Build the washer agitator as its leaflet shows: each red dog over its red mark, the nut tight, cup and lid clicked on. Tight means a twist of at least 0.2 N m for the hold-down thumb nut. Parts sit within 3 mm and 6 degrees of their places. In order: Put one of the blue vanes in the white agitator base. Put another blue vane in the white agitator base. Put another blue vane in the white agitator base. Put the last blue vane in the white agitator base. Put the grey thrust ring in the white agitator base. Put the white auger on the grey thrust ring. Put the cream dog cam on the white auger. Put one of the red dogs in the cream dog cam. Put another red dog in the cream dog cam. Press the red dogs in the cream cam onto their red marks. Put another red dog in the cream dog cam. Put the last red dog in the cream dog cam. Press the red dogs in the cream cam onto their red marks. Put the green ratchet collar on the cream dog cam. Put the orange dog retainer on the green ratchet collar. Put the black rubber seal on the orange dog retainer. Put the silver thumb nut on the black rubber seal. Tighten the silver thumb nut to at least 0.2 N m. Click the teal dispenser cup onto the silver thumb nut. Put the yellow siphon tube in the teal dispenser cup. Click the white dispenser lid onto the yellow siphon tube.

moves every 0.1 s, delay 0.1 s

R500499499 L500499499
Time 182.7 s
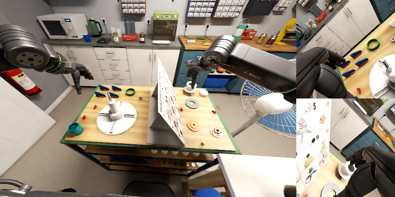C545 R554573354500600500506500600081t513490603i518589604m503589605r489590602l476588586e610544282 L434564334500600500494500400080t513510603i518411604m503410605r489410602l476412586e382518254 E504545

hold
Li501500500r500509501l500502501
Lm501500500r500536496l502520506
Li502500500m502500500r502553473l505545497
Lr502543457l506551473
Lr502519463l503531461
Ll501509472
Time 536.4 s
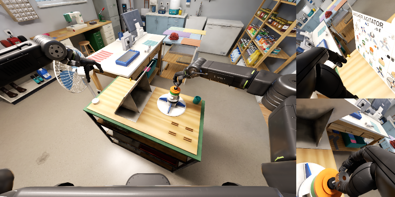C548 R548608377500600500466500594018t512524604i520553605m504555606r492536547l482535543e600549295 L430579360501600501458501409080t512507604i520414605m506415605r492466555l482467550e383542274 E500549

R501500499501500500500
R501502499
R501503499
R501503499
hold
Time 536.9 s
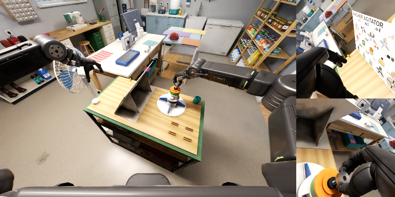C548 R549609378500600501466499594018t510524604i520553605m506556606r492536547l482535543e600550295 L430579360501600501458501409080t512507604i520414605m506415605r492466555l482467550e383542274 E500549

Rt503523492i499491497m499484493
hold
hold
hold
Rt504524491
R500499498
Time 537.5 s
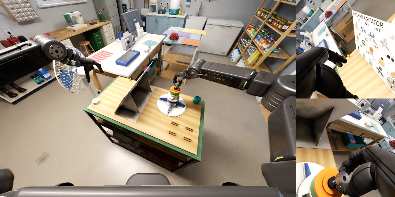C548 R549609378500600501466499594018t510524604i520553605m506555606r492536547l482535543e600550295 L430579360501600501458501409080t512507604i520414605m506415605r492466555l482467550e383542274 E500549

hold
hold
hold
R500499498502500499500
R499499498504500498500t504524492m499484492
R499500498505500497500
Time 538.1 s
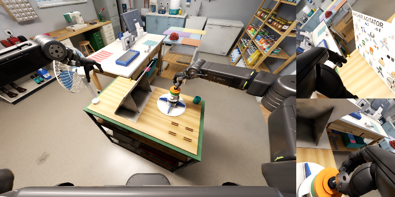C548 R549609377501600502466499594018t511524604i520553605m506555606r492536547l482535543e601550295 L430579360501600501458501409080t512507604i520414605m506415605r492466555l482467550e383542273 E500549

R499501498504500497500
R500504498503500498500
R500506498
R500509498
R500509498
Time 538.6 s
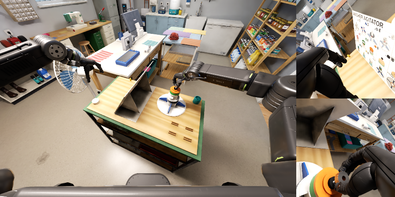C548 R548611377504600507466495594018t513523605i520553605m507554605r492536547l482535543e601550295 L430579360501600501458501409080t512507604i520414605m506415605r492466555l482467550e383542274 E500549

hold
R500503498
Rt503527489i498490496m498484492
Rt504530487i498489496m498482491
Rt504533485i498487495m498481490
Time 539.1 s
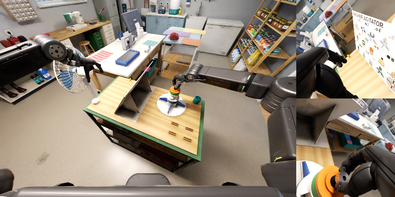C548 R548613377504600507466495594017t512524605i520553605m506555606r492536547l482535543e601551295 L430579360501600501458501409080t512507604i520414605m506415605r492466555l482467550e383542273 E500549

hold
R499500499500512500500t504529488i498489497m498482492
R499501500499534500500t504526489i498490497m500483492
R499500500500554500500t503525491i498491497m500484493
R500500501501567499500t502523491i498492497e459499526
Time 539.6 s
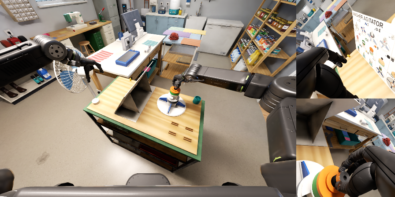C548 R548613378505600504484497599017t513525604i521552605m505556606r492536547l482535543e597551298 L430579360501600501458501409080t512507604i520414605m506415605r492466555l482467550e383542274 E500549

R500501501501572499500t502522492m499484493e446490530 Le501501502
R500501500501574499500t502521492e432482532
R501501500501574498500t501521493e417474530
R503502498500575497500e400471524
R502499499501562497500t501519493e406478515
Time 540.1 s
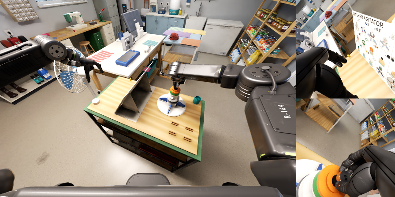C548 R548614378506600497574498567016t514526604i521553605m503556605r492536547l482535543e571543309 L430579360501600501458501409080t512507604i520414605m506415605r492466555l482467550e383542274 E500549

R501496500502541498500t499519493
R501495500503520499500t498519493i497489497m502486494
Rt498518494
hold
Rt499520493i497492497
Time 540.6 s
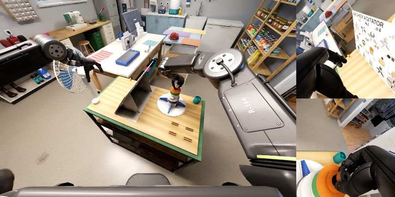C549 R549613378506600495596496528018t513524605i521553605m506555606r492536547l482535543e556540310 L430579360501600501458501409080t512507604i520414605m506415605r492466555l482467550e383542273 E500549

Rt500516495i498494498m499489496
R500497497501500500500t500506499i500498500m500496499
R501497497502496501500t501499500i501500500m500500499
R503496496503477505500t500498500i500501500m500501500
R503496496502455508500t500498500i500501500m500501500e556479488
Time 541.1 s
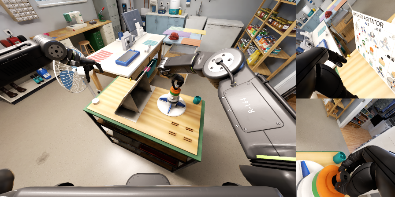C549 R549613378506600497595495530020t513523605i522554606m506557606r492536547l482535543e559538310 L430579360501600501458501409080t512507604i520414605m506415605r492466555l482467550e383542273 E500549

R502497496498438510500t500498500i500502500m500502500e579496483
R501498497495429510500t500495500i500506500m500505500r500499501l500499501e581511480
R501497499493426508500i499506499m500504499l500500502
R501497501493425506500t499497499i499505499r500499504l500499503
R500497501492425503500t499499500i499502500r500499503l501498505
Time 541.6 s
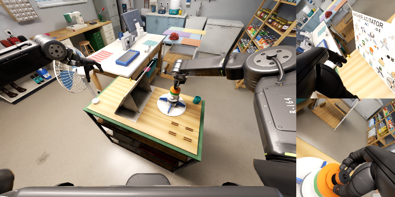C548 R548613377498600491538509592031t513517605i521561605m505562605r492535548l481535544e585538303 L430579360501600501458501409080t512507604i520414605m506415605r492466555l482467550e382542274 E500549

R500498502493428502500r500499506
R500498501496448501500r500499504l500500502
R501498501499470502500r500499504l500500501
Rr500500502l500500501
hold
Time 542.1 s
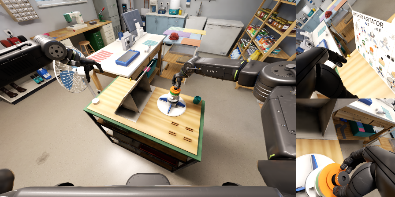C548 R549612378506599484464517592033t513516605i520562605m505562605r492534555l482533549e591544301 L430579360501600501458501409080t512507604i520414605m506415605r492466555l482467550e383542273 E500549

Rl500500501
hold
hold
R501502499500500499500
R501503499
hold
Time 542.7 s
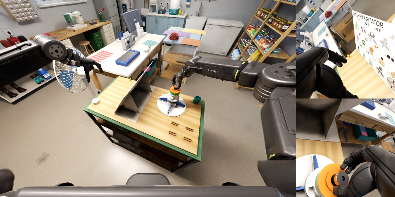C548 R549612378506599484463517591033t513516605i520562605m505562605r492534555l482533550e591545301 L430579360501600501458501409080t512507604i520414605m506415605r492466555l482467550e383542274 E500549

hold
hold
hold
Rt500506499i500495500m500495500
hold
R501499498500502500500t500506500i500495500m500495500
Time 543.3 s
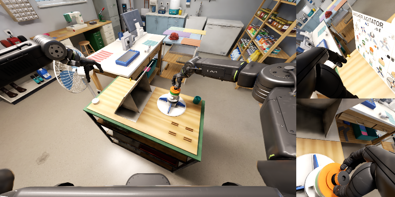C548 R549613378507599484463517591026t513520604i520558605m505558605r492534555l482533550e591545301 L430579360501600501458501409080t512507604i520414605m506415605r492466555l482467550e383542274 E500549

R501499498500507500500t500499500i500495500m500495500
R501499499499525500500t500503499i499499499m500499499
R502500499499544500500t501512497i499496499m500496498r500500498l501500498
R503500498500560500500t502519494i499492497m499492496
R503499498501567500500t502518495m499491497r500500497
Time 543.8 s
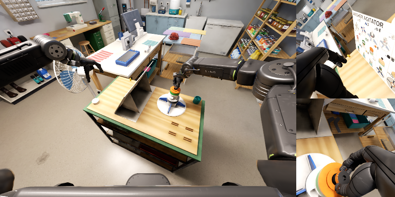C548 R549613378500598481501519598020t512524604i520555605m505556604r492534554l482533548e588541302 L430579360501600501458501409080t512507604i520414605m506415605r492466555l482467550e383542273 E500549

R503499499501570499500t503518494i498490497m499490496l500500498e464490514
R503499498501570499500m500490497r500500498
R503498498501571499500r500500498l500500498
R503499497500571499500t502518494r500500498
R502499496500571499500m500492497r500500498l500501498e449513516
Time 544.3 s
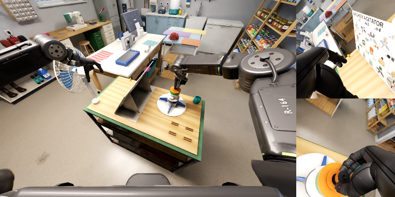C548 R550613378484598492587518546019t512523604i519554604m505554604r492534550l482533546e575539307 L430579360501600501458501409080t512507604i520414605m506415605r492466555l482467550e383542274 E500549

R502500495499567499500e441507512
R501499496500549499500i499492498r500501498l500501498e450503508
hold
hold
hold
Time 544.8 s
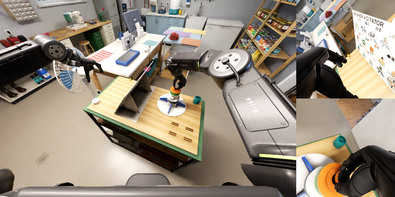C549 R550613377482598501598518496019t513523604i520555605m505554604r492535548l482535543e560540310 L430579360501600501458501409080t512507604i520414605m506415605r492466555l482467550e383542273 E500549

Rt501519494i499491497r499501499l500501499
R501499498
hold
Rt501510498i499496499m500496499
R501498498t501500500i499500500m500499500r501500501l500499500
R501498498500488500500t500499500i500501500m500501500
R501498499500467500500t500499500i500502500m500502500e521490496
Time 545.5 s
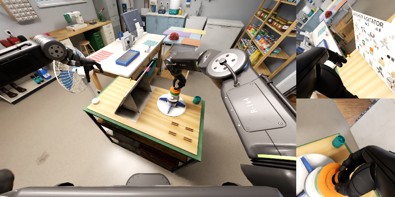C548 R549613377483598501598517496021t513522604i520556605m505555605r492535548l481535543e559540310 L430579360501600501458501409080t512507604i520414605m506415605r492466555l482467550e383542273 E500549

R501498499500447500500t500498500i500502500
R500498499500435500500t500498500i500503500m500503500e547492490
R500499499500430501500t500496500i500503500m500503500e555505488
R499498500500429501500t500497500m500503500r499500502l501499502
R500498501501429501500i500502500m500502500l501499504
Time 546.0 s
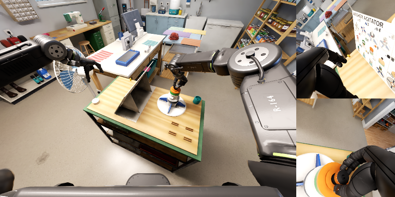C548 R549613377487598487574518565029t513518604i520559605m505559605r492535548l481534543e577537306 L430579360501600501458501409080t512507604i520414605m506415605r492466555l482467550e383542274 E500549

R499498500501428501500m500502500r500497503
R499498499501428501500r500498503
R499499499501428501500i500501500r500499503l500500501
R500499499502440501500r500500502l500500501
R502499500502462501500r500500502l500500501
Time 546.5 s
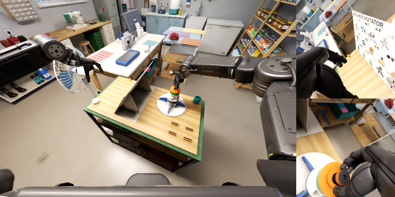C548 R549613377503598481486519597032t513517604i520561605m505562605r492533553l482534547e590542302 L430579360501600501458501409080t512507604i520414605m506415605r492466555l482467550e383542274 E500549

Rl500500501
R501499499501493501500r500500501l500500501
Rr500501501l500500501
Rl500500501
Rl500500501
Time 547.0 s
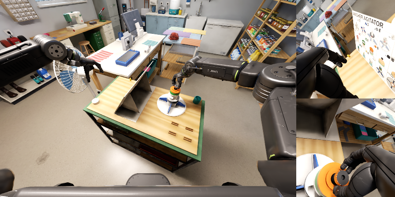C548 R549613378507599484463517591032t513517604i520562605m505562605r492534555l482533549e592544301 L430579360501600501458501409080t512507604i520414605m506415605r492466555l482467550e383542274 E500549

Rt500503500i500498500m500498500l500499501
R501499499500501500500t500505500i500496500m500496500
R500499499500502500500i500496500m500496500
R500499499500503500500t500504500i500496500m500496500
R500500498500507500500t500504500i500496500m500496500
R501500498500524500500t500499500i500498500m500498500
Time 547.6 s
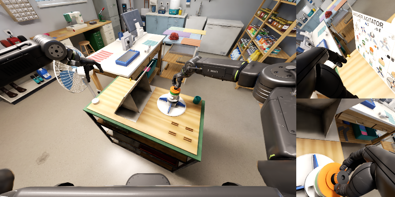C548 R549613378506599484466517592022t513522605i520557605m505556605r492534555l482533550e591544301 L430579360501600501458501409080t512507604i520414605m506415605r492466555l482467550e383542274 E500549

R501500498500544500500t501507498i499498499m500498499
R502499498500560500500t502515495i499494498m500494497r500500497l501501498
R502499498500567500500t502520493i498491497m500491496
R502499498501570499500t502518494
R502499498501570499500i498490498m500490497r500500498l500500498
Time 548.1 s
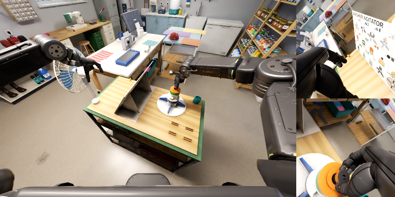C548 R549613377494598482529519594019t513524604i520556605m505556604r492534553l482533548e584539304 L430579360501600501458501409080t512507604i520414605m506415605r492466555l482467550e383542273 E500549

R502498498501571499500r500500498
R502499497500571499500t502518494r500500498l500500498e452507516
R502500496499571499500e445508515
R501500495499567499500t503519494m499492497r500500498l500501498e438504512
R500499496500548499500e450503508
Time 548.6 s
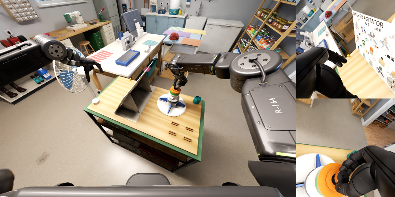C548 R550613378483598495595518527019t513523604i520555605m505555605r492534550l482534545e566540309 L430579360501600501458501409080t512507604i520414605m506415605r492466555l482467550e383542273 E500549

R499498498501527499500e467503504
R500498498t500519493r500501498l500501498
hold
hold
hold
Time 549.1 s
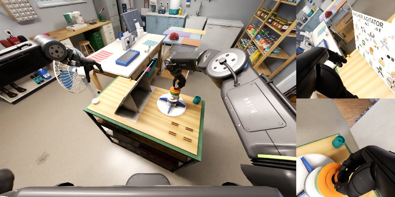C549 R549613377483599501598517495019t514524604i520556605m504555605r492535547l482535543e558540310 L430579360501600501458501409080t512507604i520414605m506415605r492466555l482467550e383542273 E500549

Rt500510498i499495499m500496499
R501499498500496500500t500499500i500499500m500499500
R502499498500478501500t500499500i500501500m500501500e515494498
R501499499500457501500t500499500i500501500m500501500
R501500499500440501500t500499500i500502500m500502500e544489491
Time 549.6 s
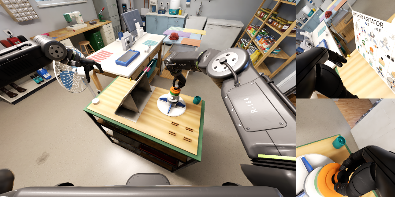C548 R549613377483599498598517507022t514522604i520557606m504556605r492535547l482535542e562537309 L430579360501600501458501409080t512507604i520414605m506415605r492466555l482467550e383542273 E500549

R500500500500432501500t500498500i500503500m500503500e552501490
R499499500500429501500t500496500i500504500m500504500e556510487
R499498501501428501500
R500497500501428501500t499498500r500499502l500499501
R500498499501428501500t499499500m501501500r500499505l500498505
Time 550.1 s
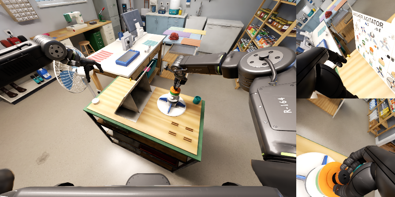C548 R549613378491598484552518584031t514518604i520562606m504560605r492535547l482535542e582538304 L430579360501600501458501409080t512507604i520414605m506415605r492466555l482467550e383542273 E500549

R499499499501429501500m501501500r500500504l500499503
R500499499501432501500r500500503l501498503
R501499500502451501500l501499503
R501499500502472501500r500500502l500500503
R501499500
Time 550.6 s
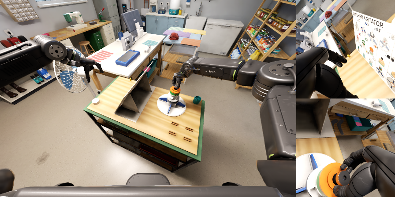C548 R549613378506598483468518593032t513517604i520562606m505561605r492534552l482532548e591545301 L430579360501600501458501409080t512507604i520414605m506415605r492466555l482467550e383542274 E500549

Rr500500502l500500501
Rl500500501
Rr500500502
hold
Rt500504500i500494500m500495500
R501499498500501500500
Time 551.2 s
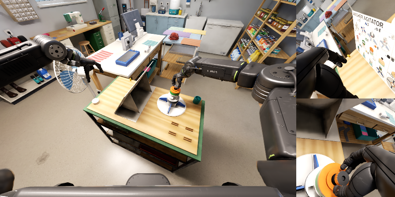C548 R549613378507598484463517591027t513519604i520559606m505559605r492534556l482533550e591545301 L430579360501600501458501409080t512507604i520414605m506415605r492466555l482467550e383542273 E500549

R501499498500502500500t500504500i500493500m500495500
R501499498500503500500t499504500m500496500
R501500499500515500500t499499500i500498499m500499500
R501500499500535500500t500507498i499494498m500496498r500500499l501500499
R502500498500553500500t502515496i499491497m500493497r500500497l501500498
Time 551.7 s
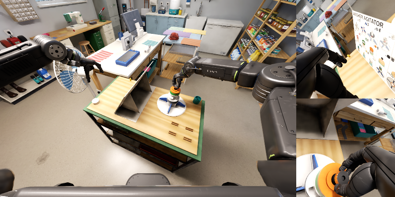C548 R549613378504598483477518596022t512521604i520555605m505556605r492534556l482533550e591543301 L430579360501600501458501409080t512507604i520414605m506415605r492466555l482467550e383542273 E500549

R502499498500564500500t503520494i498489497m500490496e473482511
R503499498500569500500r500500497l500500498
R503499498501570499500m499490496l500500498
R503499498501571499500r499500498
R503499497501571499500r499500498l500500498
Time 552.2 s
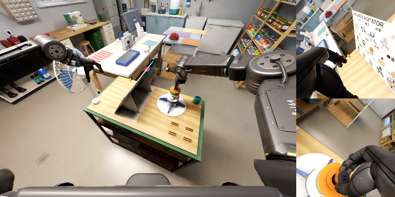C548 R549613378488598486563519575019t513523604i520554605m505555605r492534552l482533547e580539306 L430579360501600501458501409080t512507604i520414605m506415605r492466555l482467550e383542273 E500549

R502499496500571499500r500500498e452511515
R502500495499571499500e441509514
R501499496499558499500m500492497r500501498l500501498e442505510
R500498497500537499500e457503506
hold
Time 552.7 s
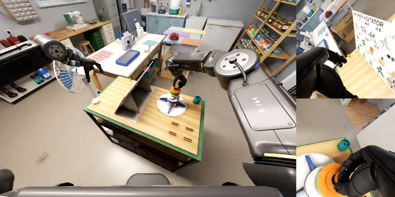C549 R550613377482598499598518500019t514523604i520554605m505555604r492534549l482534544e561540310 L430579360501600501458501409080t512507604i520414605m506415605r492466555l482467550e383542273 E500549

hold
Rt501518494r500501499l500501499
hold
hold
Rt501513496i499493498m500494498
R501499497500496500500t500504499i500498499m500498499
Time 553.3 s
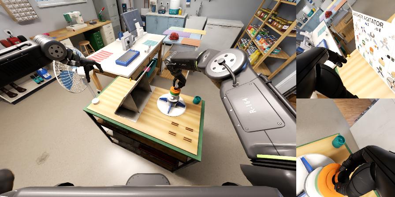C549 R549613378483598500598517495019t513523604i520554605m505555605r492535547l482535543e558540310 L430579360501600501458501409080t512507604i520414605m506415605r492466555l482467550e383542273 E500549

R501499497500478500500t500499500i500501500m500501500e516495498
R500499498501457500500t500499500i500501500m500501500
R500499499500440501500t500498500i500501500m500502500e544488490
R500499499500432501500t499498500i500502500m500502500e553498488
R499499500500429501500t499496500i499505500m500505500r500500501l500500501e556509486
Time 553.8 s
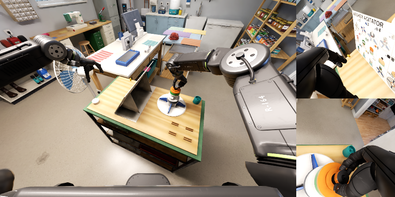C548 R550613377485598490586518548025t514520604i520558606m505558605r492535547l482535543e570536308 L430579360501600501458501409080t512507604i520414605m506415605r492466555l482467550e383542273 E500549

R499498501501428501500i499505499l501498502
R499498501501428501500r500499505l501497503
R499498500501428501500i500501500r500500504l500499503
R499499499501428501500r500499502l500500503
R500498499502432501500r500500502l500500502
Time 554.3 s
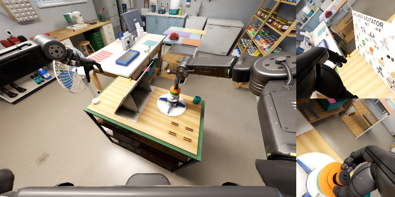C548 R549613377500598481505519598033t513517604i520562605m505562605r492535552l482533547e587541303 L430579360501600501458501409080t512507604i520414605m506415605r492466555l482467550e383542274 E500549

R501499500502450501500i500499500l501499502
Rr500500502l500500501
Rr500500502l500500502
hold
hold
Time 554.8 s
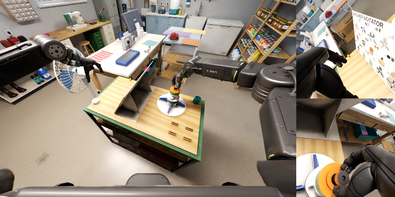C548 R549613378507598484463518591032t513517604i520562605m505562605r492535555l482532550e591545301 L430579360501600501458501409080t512507604i520414605m506415605r492466555l482467550e383542273 E500549

R501499498r500499501
hold
Rt500504500i500495500m500496500
hold
R500499498500501500500t500504500i500495500m500496500
R500499498500503500500t499504500i500495500m500496500
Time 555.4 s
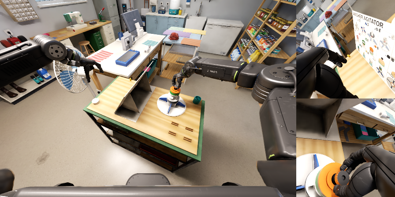C548 R549613378507598484463518591025t513520604i520557605m505558605r492534556l482532550e591545301 L430579360501600501458501409080t512507604i520414605m506415605r492466555l482467550e383542274 E500549

R501499499500515500500m500496500
R502500499500535500500t500499500i500499500m500500501
R502500498500553500500t501507499i499496499m500497499r500500499
R502499498501564500500t502515496i499493498m500493497r500500497l501500498e474483511
R503499499501569500500t502520494i499489497m499490496
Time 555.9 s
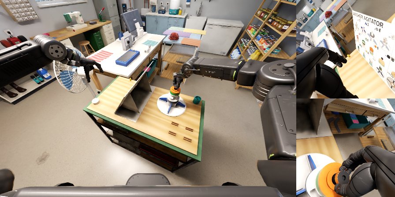C548 R549613378500598481501519598021t512523604i520556606m505557605r492534555l482532550e588541302 L430579360501600501458501409080t512507604i520414605m506415605r492466555l482467550e383542273 E500549

R503499499501570499500t502518494i498489496r500500497
R503498498501571499500t502519494i498488496m499489496l501500498
R503499497501571499500r500500498
R503499496500571499500t502520493r500500498l500500498e453511515
R503500495500571499500m500491497r500500498l500500498e442507514
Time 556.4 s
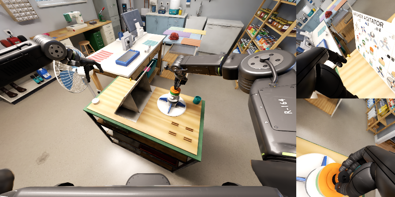C549 R550613378484598492587518545019t513523604i520554605m504555605r492533551l483533546e573540308 L430579360501600501458501409080t512507604i520414605m506415605r492466555l482467550e383542273 E500549

R502499496500559499500e443503509
R501498497501537499500t501519494i498490498m501493498r500501498l500501498e458501506
Rt500519494i498491497m501494498
R501498498500506500500t500518494
Rt500516495i498492497m500494497r499501499l500501499
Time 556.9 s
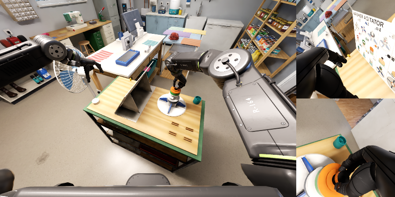C549 R550613378483598501598517496019t513523604i520554605m506555605r492534548l482533544e559540310 L430579360501600501458501409080t512507604i520414605m506415605r492466555l482467550e383542273 E500549

Rt501514496i498493498
Rm499494498
Rt501511497i499494498m500496498
R501499497t500504499i500498499m500498499
R501499497501496500500t500499500i500500499m501500500
